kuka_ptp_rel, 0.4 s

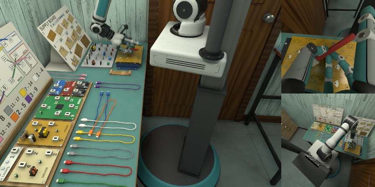R joints 13 58 97 -32 72 -46, 403 -209 859, -69 -36 -62, 26 69 -68, 9, tips 0 -12 146, 100 -32 140, 7 11 145, -5 11 145, -62 -19 146. Torso joints 742. Base. Camera -31 914 1461, 24 -74 -62, -95 -32 1

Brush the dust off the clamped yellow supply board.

PTP_REL {A1 -0.81, A2 -0.34, A3 0.91, A4 0.54, A5 -0.30, A6 0.63}
GRIP(15.6)
